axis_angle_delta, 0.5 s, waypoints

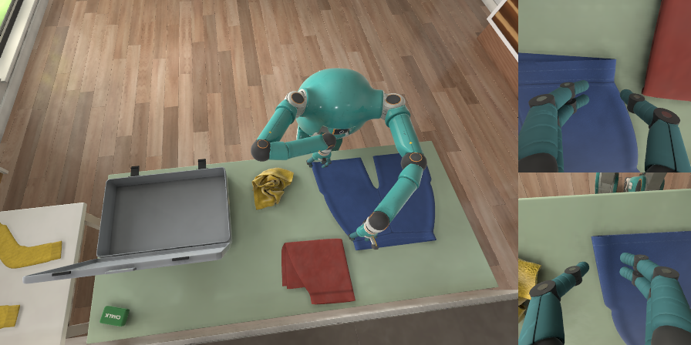R 309 -91 51, 0 0 -100, -15 99 0, 44, tips 0 -31 146, 12 30 147, -12 30 147. L 680 81 52, 9 3 -100, 16 -99 -1, 45, tips 0 31 146, 12 -31 146, -12 -31 146. Base. Camera 918 -380 1269, -42 -1 -91, -3 100 0

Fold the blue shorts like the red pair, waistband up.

right position: 0.0 0.0 -3.2; rotation: 0.58 -0.13 0.81 0.1; gripper: 4.5; thumb: 0.0 0.0 0.0; index: 0.0 0.0 0.0; middle: 0.0 0.0 0.0
left position: 0.6 0.1 -3.2; rotation: 0.54 -0.45 0.71 0.7; gripper: 4.5; thumb: 0.0 0.0 0.0; index: 0.0 0.1 0.0; middle: 0.0 0.1 0.0
base: 0.0 0.0 0.0
